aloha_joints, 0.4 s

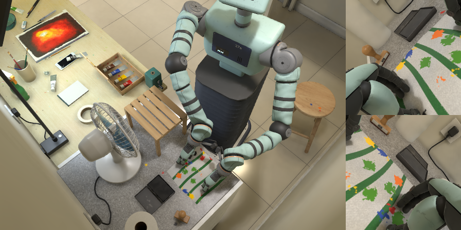R joints 105 4 -118 65 91 -67 131, 547 72 883, 2 -1 -100, 97 -25 2, 30, tips 13 18 104, 18 60 105, 4 61 105. L joints 37 29 -17 88 55 -84 35, 584 218 883, 2 -1 -100, -97 25 -2, 30, tips 12 -19 105, 18 -61 105, 4 -61 105. Torso joints 280. Base. Camera 994 327 2171, -41 -30 -86, -57 82 -1
[0.641, 0.512, -0.289, 1.530, 0.966, -1.470, 0.612, 0.37, 0.012, -0.019, 0.105, 0.018, -0.061, 0.105, 0.004, -0.061, 0.105, 1.831, 0.065, -2.063, 1.134, 1.587, -1.172, 2.286, 0.37, 0.013, 0.018, 0.104, 0.018, 0.060, 0.105, 0.004, 0.061, 0.105, 0.280, 0.000, 0.000, 0.000]

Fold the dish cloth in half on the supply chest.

[0.638, 0.508, -0.293, 1.516, 0.955, -1.448, 0.600, 0.23, 0.012, -0.024, 0.105, 0.018, -0.054, 0.105, 0.004, -0.054, 0.105, 1.819, 0.056, -2.068, 1.117, 1.580, -1.168, 2.284, 0.23, 0.013, 0.023, 0.104, 0.018, 0.053, 0.105, 0.004, 0.054, 0.105, 0.280, 0.000, 0.000, 0.000]
